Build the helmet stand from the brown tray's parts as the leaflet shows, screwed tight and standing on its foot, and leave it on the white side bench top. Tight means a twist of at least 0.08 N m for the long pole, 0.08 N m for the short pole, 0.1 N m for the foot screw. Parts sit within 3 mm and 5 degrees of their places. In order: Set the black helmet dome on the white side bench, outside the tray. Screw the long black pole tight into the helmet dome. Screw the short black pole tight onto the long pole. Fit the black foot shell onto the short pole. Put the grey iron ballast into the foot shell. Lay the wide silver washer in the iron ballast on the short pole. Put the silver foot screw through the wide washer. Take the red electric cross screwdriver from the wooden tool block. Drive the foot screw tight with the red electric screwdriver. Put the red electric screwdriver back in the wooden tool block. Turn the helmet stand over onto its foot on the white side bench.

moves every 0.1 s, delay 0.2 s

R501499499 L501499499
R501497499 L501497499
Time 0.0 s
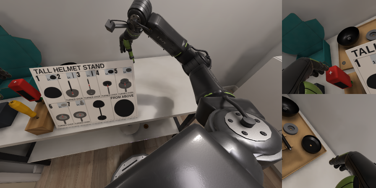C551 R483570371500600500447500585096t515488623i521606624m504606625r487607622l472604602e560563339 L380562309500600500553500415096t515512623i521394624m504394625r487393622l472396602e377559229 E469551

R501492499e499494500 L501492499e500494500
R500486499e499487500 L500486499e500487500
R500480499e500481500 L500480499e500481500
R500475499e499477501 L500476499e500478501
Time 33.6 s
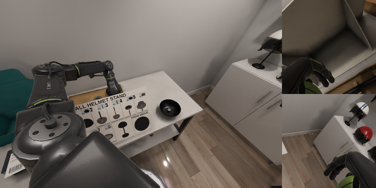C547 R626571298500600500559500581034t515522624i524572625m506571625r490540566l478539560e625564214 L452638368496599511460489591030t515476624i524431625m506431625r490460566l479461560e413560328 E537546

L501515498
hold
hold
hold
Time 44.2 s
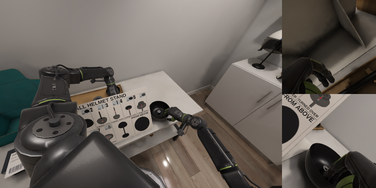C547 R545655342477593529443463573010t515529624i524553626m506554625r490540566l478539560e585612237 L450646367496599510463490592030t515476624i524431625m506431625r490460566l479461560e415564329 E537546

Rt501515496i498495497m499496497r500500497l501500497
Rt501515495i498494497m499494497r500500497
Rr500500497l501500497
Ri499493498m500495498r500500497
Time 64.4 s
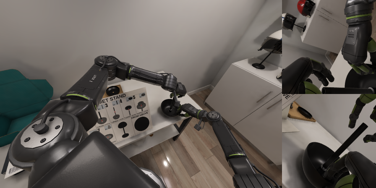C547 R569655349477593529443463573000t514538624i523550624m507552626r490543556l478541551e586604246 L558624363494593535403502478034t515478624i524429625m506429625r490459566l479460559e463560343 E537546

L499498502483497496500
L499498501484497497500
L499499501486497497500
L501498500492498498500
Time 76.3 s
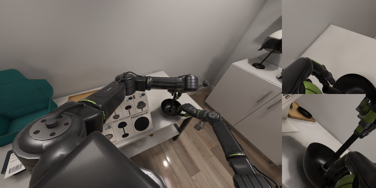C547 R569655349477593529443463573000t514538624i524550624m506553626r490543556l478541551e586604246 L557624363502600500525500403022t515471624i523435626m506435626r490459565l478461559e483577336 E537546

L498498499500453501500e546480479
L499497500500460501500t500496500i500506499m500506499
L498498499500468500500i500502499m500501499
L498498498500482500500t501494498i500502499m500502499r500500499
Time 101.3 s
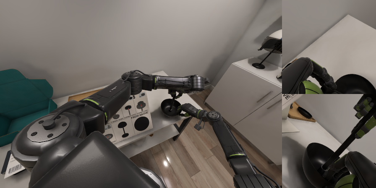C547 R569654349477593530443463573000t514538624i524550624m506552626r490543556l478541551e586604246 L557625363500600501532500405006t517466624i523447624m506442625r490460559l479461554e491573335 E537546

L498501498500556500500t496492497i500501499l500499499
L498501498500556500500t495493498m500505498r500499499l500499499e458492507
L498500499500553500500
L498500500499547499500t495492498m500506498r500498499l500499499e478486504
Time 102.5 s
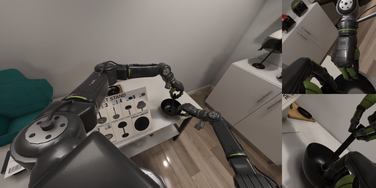C547 R569654349477593530443463573000t515538624i524550624m507552626r490543556l478541551e587604246 L557625362500600501401500514006t516465624i523447624m507441625r490457556l478458551e462567343 E537546

L499500500499539500500t497490497
L499499501500536501500m500508497
L499499501500533501500t497493498m500506498
L499499499500522501500t499497499i500501500m500503499
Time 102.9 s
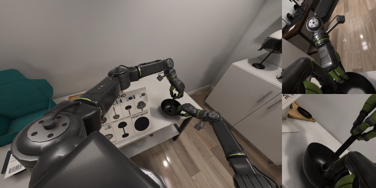C547 R569654349477593530443463573000t515538624i524551624m507552626r490543556l478541551e586604246 L556626362501600500425501566006t516465624i523447624m506441625r490457556l478458551e476572340 E537546

Lt500501500i500499500m500499500
Lt500503500i500497500m500497500
L498500499500498500500t500505500i500495500m500496500
L499500499500487500500t500505500i500490500m500496499r500502503l500501501
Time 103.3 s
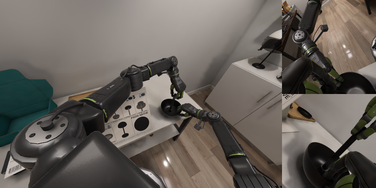C547 R569655349477593529443463573000t515538624i524551624m507552626r490543556l478541551e586604246 L556626362501600500445500583008t516466624i523446625m506439626r490457556l478458551e490569336 E537546

L500500498500474500500i501489500m500497499r500502506l501502505
L500499497500467500500i501490500r500502506l500501504
L500497496500463500500t499501501i501496501r500500502l500501503
L500497496500459499500i500501501m500501501r500500502l501502503e459500507
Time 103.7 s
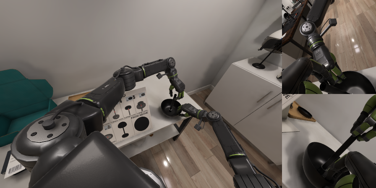C547 R569655349477593529443463573000t515538624i524550624m507552626r490543556l478541551e586604245 L556626362500600500426500567022t516471624i523435624m506434625r490459560l478460554e482572338 E537546

L500499497500458499500r500500502
L501499498499459499500m500501500l501501502
L502499497499461499500r500500502
Rt503511496m498494496 L501498497500462499500r500500502l500499501
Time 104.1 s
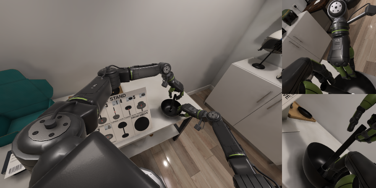C547 R569655349477593529443463573000t515538624i523550624m507552626r490543556l478541551e586604245 L556626362499600501401499514023t515472625i524434625m506435626r490460563l479462557e465572341 E537546

L501498497500462500500
L501498498499461500500l500499501
L501499499500459500500
L502499500500454500500l500500501
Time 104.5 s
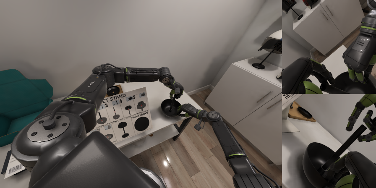C547 R569655349477593529443463573000t515537624i523550624m506552625r490543556l478541551e586604246 L557626362500600500409500459022t515472625i524435625m506435625r491460565l479461559e459570342 E537546

L502498500500449500500
L501498500500445500500
L501499500501443501500
L501499500500442501500e554506486
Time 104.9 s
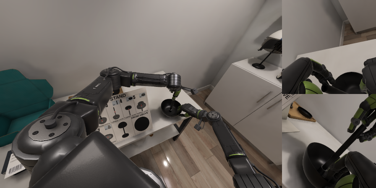C547 R569655349477593529443463573000t515537624i523550624m506552625r490543556l478541551e586604246 L557626362501600499456500410022t515472625i524435625m506435625r491460566l479461560e466573341 E537546

L500499500500442501500
L499498500500443501500
L499498499500444501500t500493500i500505500m500505500
L499499499499452501500
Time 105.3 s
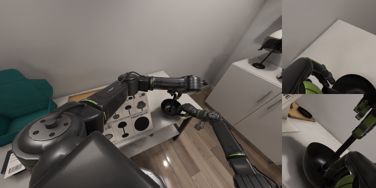C547 R569655349477593529443463573000t515537624i523550624m506552625r490543556l478541551e586604246 L557625363501600500538500408022t515472625i524435625m506435625r491460566l479461560e486576335 E537546

L498499498500460501500t500498499i500506500m500505500e541488477
L498499499500464500500t501496499i500501500m500500499
L498498500500476500500t501491498i500502499m500501499r500500499l500500499e527484482
Lt502486496i499504498m500503498r500500497l500500497
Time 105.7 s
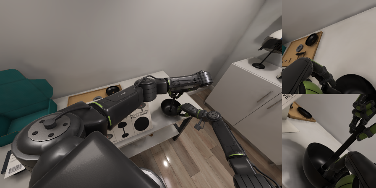C547 R569655349477593530443463573000t515538624i523550624m506552625r490543556l478541551e586604246 L557626363500600500588500452014t514469625i524440626m506440625r491460566l479461560e505575326 E537546

Rt502511497 Lt502485495i499505498m500505498l501500497
R499500498500500500500 Lt502488496m500506498r500500497l501499497
R500500498 L498499499500501500500t501487496i499504499m500508497r499500497l501499497
L499499499500512500500t502481493i499506498m499511496
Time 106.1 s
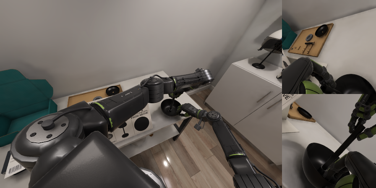C547 R569654349477593530443463573000t514538624i523550624m506552625r490543556l478541551e586604246 L557626363500600500594500465008t515464624i523443624m506439625r491460563l479461557e512571322 E537546

L499499499500526500500t502480492m499511495r500500497l500500498
L498499499500535500500t502479492i499506498m500511495l500500498
L497499498500543500500t500479492r500499497l500500498e461503525
L498500498500551500500l500499498
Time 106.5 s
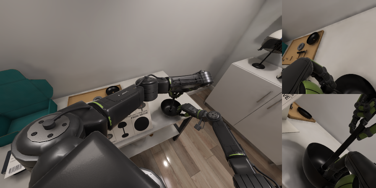C547 R569655349477593530443462573000t514538624i524550624m506553625r490543556l478541551e586604246 L557626363500600500582500443006t517463624i523445624m505440624r490460559l479460554e506573325 E537546

L498500498500556500500t498480492
L498500497500557500500e450495521
L497500497500557500500t497480492r500499499l500499499
L497500498500558500500e450491514
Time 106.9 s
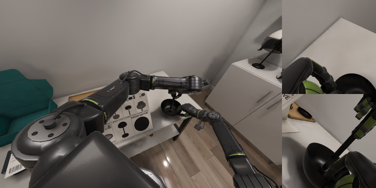C547 R569655349477593530443462573000t514538624i524551624m506553625r490543556l478541551e586604246 L557626363501600500522500402005t518463624i523445624m506440624r490459557l478459552e488574336 E537546

L497501498500557500500
L497500498500556500500t496480492r499498499
R500499499 L497500498500550500500e473488504
L498500499500543500500
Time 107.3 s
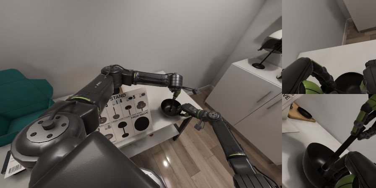C547 R569654349477593529443463573000t514538624i524551624m506553625r490543556l478541551e586604246 L557625362500600500443500418005t518463624i523445624m506440624r490458556l478458551e468570342 E537546

L498500500500539499500
L498500500500537499500t495481492m499511495
L498500500500536500500
L499500499500536500500t492483492i499508497
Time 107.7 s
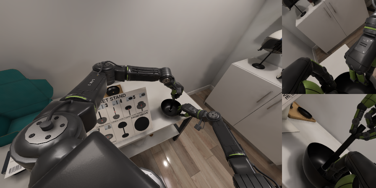C547 R569655349477593529443463573000t515538624i524550624m506553625r490543556l478541551e586604246 L557626362500600500406500467005t519462624i523444624m506440624r490457555l478458551e460567343 E537546

L499500499500537500500
L499499499500541500500t490484493m501511495
L500499499500543500500t488485493m501510496e538515493
L500499499500541500500i499505498m501512495
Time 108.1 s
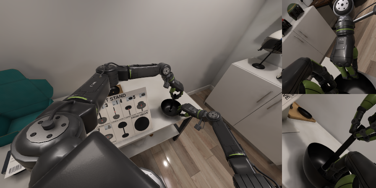C547 R569655349477593529443463573000t515538624i524551624m506553625r490543556l478541551e586604246 L557626363500600501402499520002t521460623i524444624m505441624r490457555l478458551e463569342 E537546

L499499499500538500500
L499499501500536500500t500484493i499504498m500511495
Rt501510497 L499498500500529501500t505489496
L500498498501515501500t505491497i499503499m499507497
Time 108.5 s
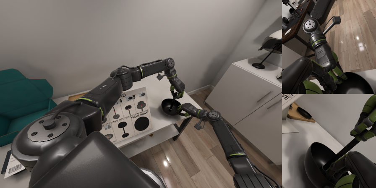C547 R569654349477593530443462573000t515539624i524551624m506553625r490543556l478541551e586604246 L556626362501600500429500571000t511452620i523448623m507443624r490457555l478458551e479572339 E537546

Lt504494498i499501500m499506498r500500501l500500501
Lt503505501i500494501m499499499l501502502
Lt502519504i501487502m500491501r500501505l500501504
Lt502525504i501487502m500488501r500502505l501502505
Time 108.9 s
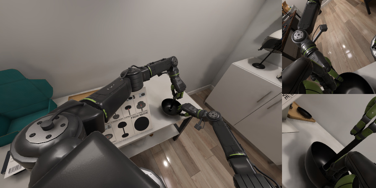C547 R569654349477593530443463573000t515539624i524551624m506553625r490543556l478541551e586604246 L556626362501600500445500584000t513451620i523447623m506442624r490457556l478458551e491570336 E537546

Li501488501m500489501
Lm500493500r500500502l500500502
Lm500498500r500500502l500500502
Lm500501500r500500502
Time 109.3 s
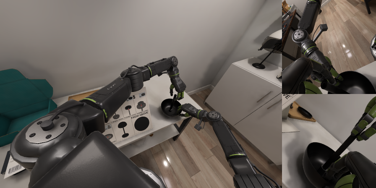C547 R569655349477593529443463573000t514538624i523550624m506552625r490543556l478541551e586604245 L556626363500600500445500583030t515475624i524432625m506429625r490459561l478461556e491569335 E537546

Lr500500502l501500502
Lr500500502
Ll501500501
Lr500501501
Lr500501501l500500501
hold
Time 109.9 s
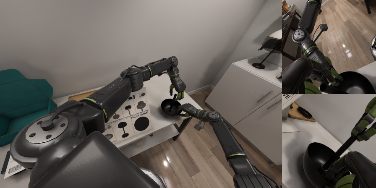C547 R569655349477593529443463573000t514538624i523550624m506552625r490543556l478541551e586604245 L556626362500600500445500583033t515477624i524430625m506429625r490459565l479461559e491569335 E537546

hold
L499498497
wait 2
L499486497i500499500
L498474498t501495499i499501500m500502499l500500499
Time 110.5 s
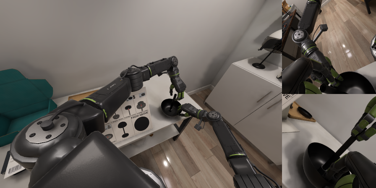C547 R569655349477593529443463573000t514538624i523550624m506552625r490543556l478541551e586604245 L556626362500600500445500583033t515477624i524430625m506429625r490459566l478461560e491570336 E537546

L491468503500501500500t501500500i500499500m500501500l501500500
L482471508500502500500t500494499i500502500m500503499l501500499
L469477515501504501500t501489498i500506499m500505499r500500497l501500497
L459482521502506501500t501485497i499508499m500507498e483486507
